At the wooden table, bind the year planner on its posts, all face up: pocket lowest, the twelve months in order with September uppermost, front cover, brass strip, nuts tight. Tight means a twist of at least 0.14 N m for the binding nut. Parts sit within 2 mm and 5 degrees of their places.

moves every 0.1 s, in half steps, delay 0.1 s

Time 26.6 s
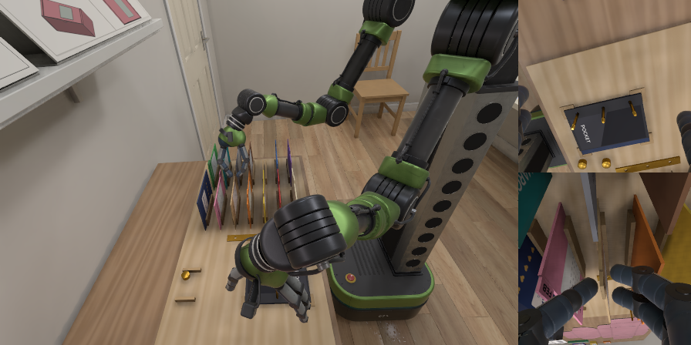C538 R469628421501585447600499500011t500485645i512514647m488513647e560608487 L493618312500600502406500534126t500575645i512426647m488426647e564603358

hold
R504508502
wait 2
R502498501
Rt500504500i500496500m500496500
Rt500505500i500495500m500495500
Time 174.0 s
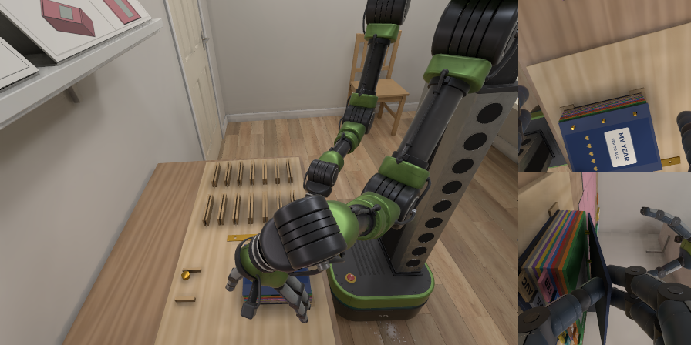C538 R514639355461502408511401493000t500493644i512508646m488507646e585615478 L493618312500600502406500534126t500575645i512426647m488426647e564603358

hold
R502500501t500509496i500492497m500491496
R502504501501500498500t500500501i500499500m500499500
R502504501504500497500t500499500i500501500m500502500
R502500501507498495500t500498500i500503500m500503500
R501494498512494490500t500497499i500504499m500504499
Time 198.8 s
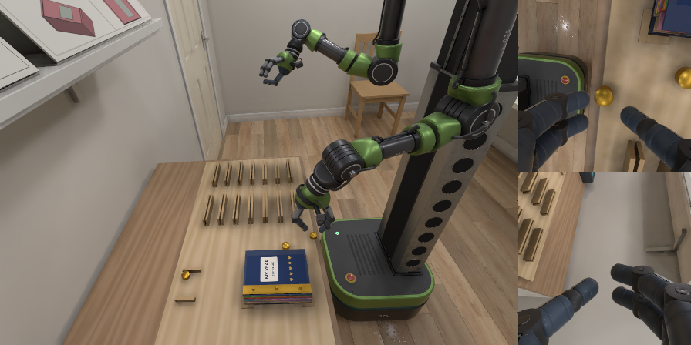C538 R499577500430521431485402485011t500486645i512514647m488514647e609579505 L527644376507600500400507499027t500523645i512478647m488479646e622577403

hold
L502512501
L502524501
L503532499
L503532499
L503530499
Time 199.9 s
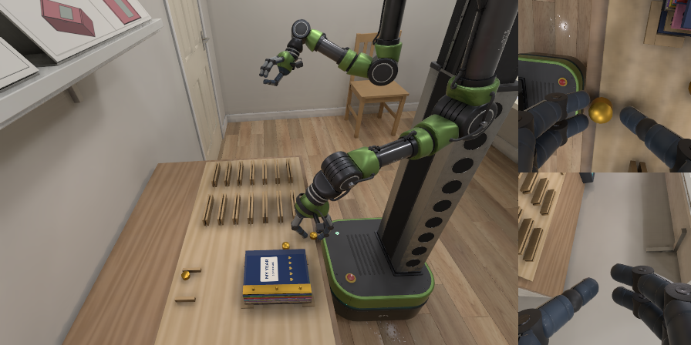C538 R499577500430521431485402485011t500486645i512514647m488514647e609579505 L527652375506600500400506499027t500522645i512478647m488479646e620577403

Lt500496500i500505500m500504500
L503500499
Li500505500m500505500
Lt500496500i500505500m500505500
Lt500496500i500505500m500505500
Li500505500m500505500
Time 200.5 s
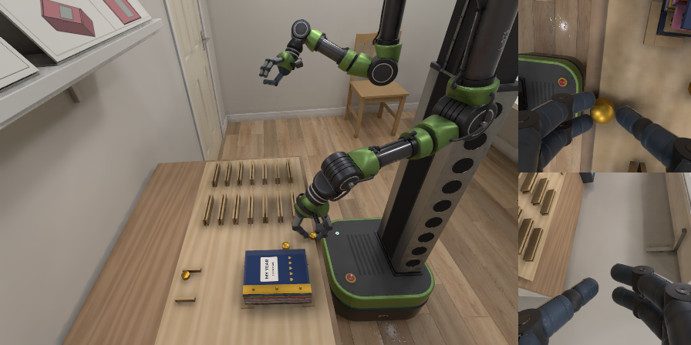C538 R499577500430521431485402485011t500486645i512514647m488514647e609579505 L527652375507600500400507499016t500518645i512485647m488484647e620577403

Lt500500501i500501500m500501500
Lt500497499i500503499m500502499
L502502501t500493497i500505497m500505497
Lt500492496i500506497m500506497
hold
Lt500492498i500507498
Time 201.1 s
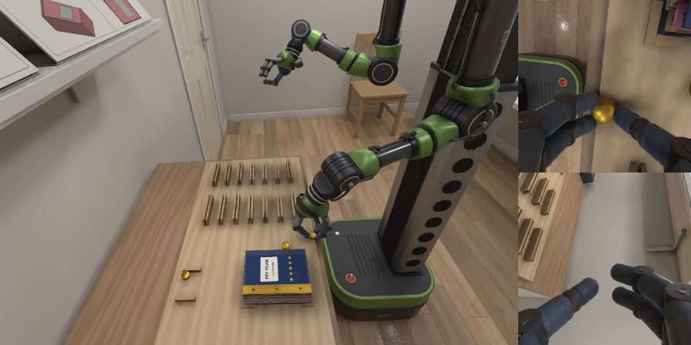C538 R499577500430521431485402485011t500486645i512514647m488514647e609579505 L527652375507600500400507499013t500516644i512486646m488486646e620577403

Lt500493498m500506499
L503496499
L503486499
L502470501
L502446501
L499426497
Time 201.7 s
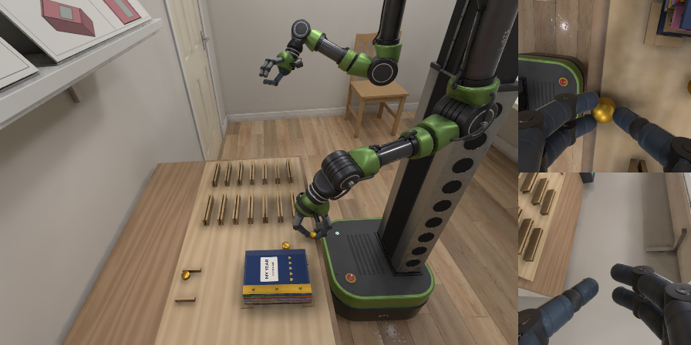C538 R499577500430521431485402485011t500486645i512514647m488514647e609579505 L527650375507600500400507499013t500516645i512486647m488486647e621577403

L479416475500496500500
L454422451500492500500
L429444429500488500500
L413468416500486500500
L405486407498486499500
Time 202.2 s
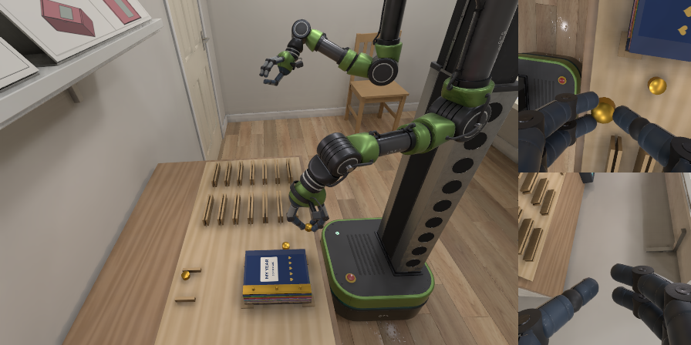C538 R499577500430521431485402485011t500486645i512514647m488514647e609579505 L520636369506600500400506496013t500516645i512486647m488486647e615578401

L403494406498486499500
L404496404500484500500
L406496405500484500500
L413496413499486502500
L423498423497488501500
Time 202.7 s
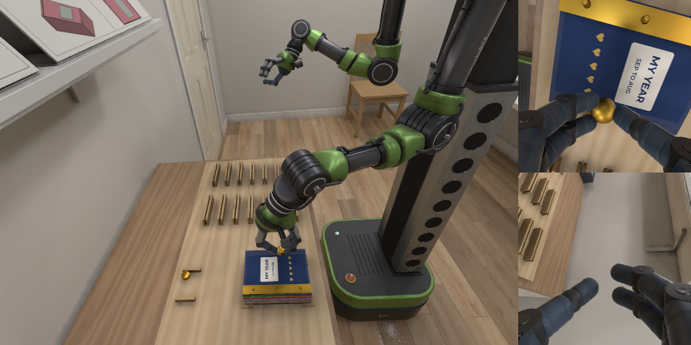C538 R499577500430521431485402485011t500486645i512514647m488514647e610579505 L498634347507600502402507483013t500516645i512486647m488486647e586577388

L438500438499490502500
L447502450499492502500
L458504460499494502500
L468504470499494502500
L481504481
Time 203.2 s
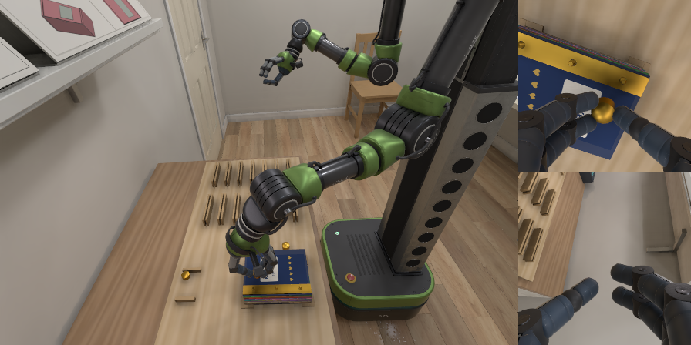C538 R499577500430521431485402485011t500486645i512514647m488514647e610579505 L486635336507600502403507477013t500516645i512486647m488486647e575573381

hold
hold
hold
hold
L506500494
L507502488
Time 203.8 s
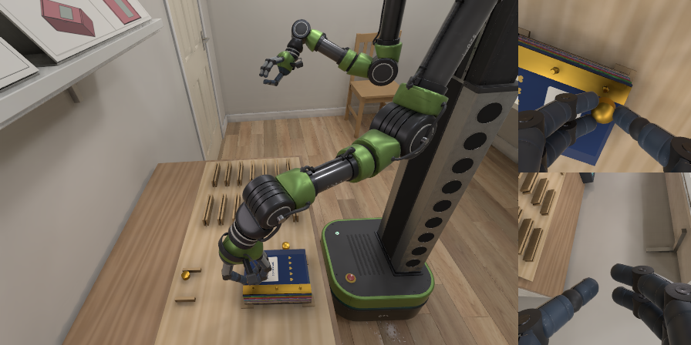C538 R499577500430521431485402485011t500486645i512514647m488514647e610579505 L483636333506600502403507476013t500516645i512486647m488486647e572571379

L507504483
L507506483
L507508488
L506508494
L503508499
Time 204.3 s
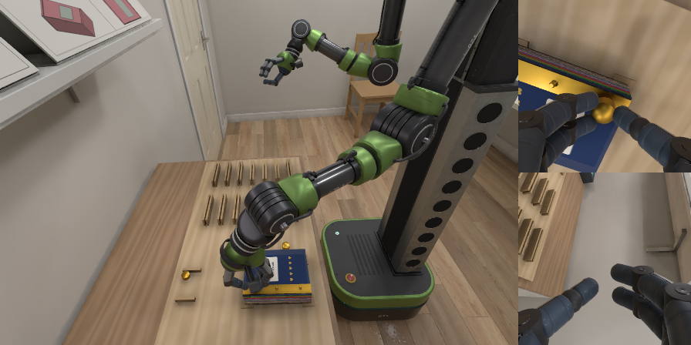C538 R499577500430521431485402485011t500486645i512514647m488514647e610579505 L484638330506600502403507476013t500516645i512486647m488486647e571571378

L502508501500504500500m500507497
L502506501498522499500
L500502500498544499500
L499500502500576500500
L499498502500604500500
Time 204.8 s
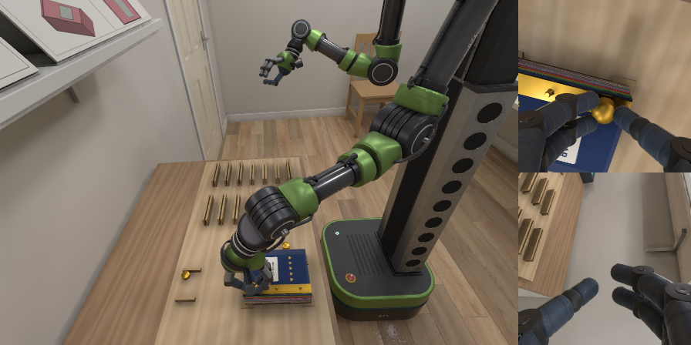C538 R499577500430521431485402485011t500486645i512514647m488514647e610579505 L484639330507600500401507491013t500516645i512486647m488487646e571570377

L501498503502622501500
L501498503502628501500
L501498503502630501500
L503496504502630501500
L503496504502632501500
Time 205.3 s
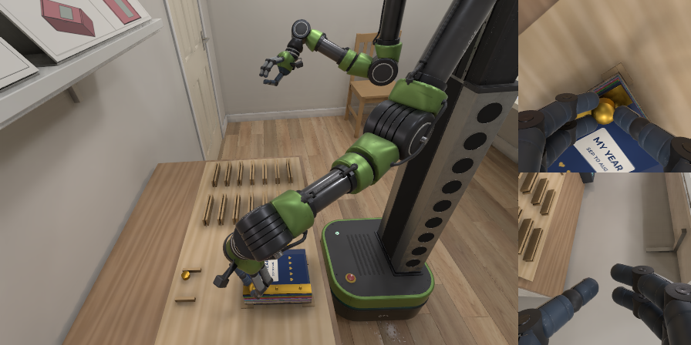C538 R499577500430521431485402485011t500486645i512514647m488514647e610579505 L484639330505600493437508577013t500516645i512487647m488487646e562564368

L504496502502632501500
L504496502501632498500
L504496502501630498500
L504496502501630498500
L504496500501630498500
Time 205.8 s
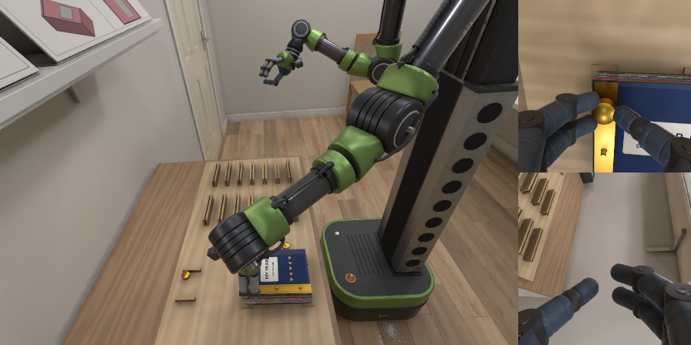C538 R499577500430521431485402485011t500486645i512514647m488514647e610579505 L485639330497600492526508596013t500516645i512487646m488487646e550553362

L504496500499632497500
L504496500499632497500
L504496500499632497500
L505496498499632497500m500505498
L505498498496632498500
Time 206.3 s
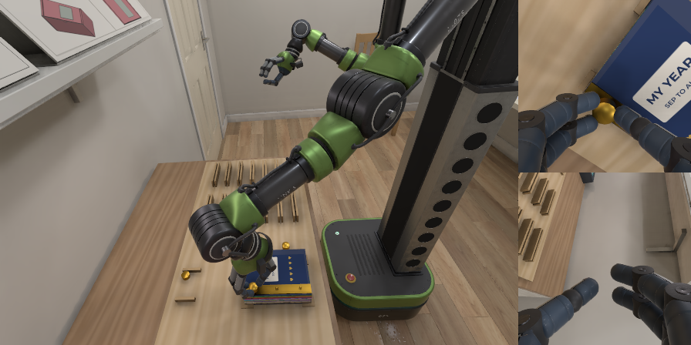C538 R499577500430521431485402485011t500486645i512514647m488514647e610579505 L485639330492600498594508534013t500517645i512487646m488487646e542546363

L504498497496630498500
L504498497496630498500
L502496496496630498500
L501498498496632498500
L501498498498632499500
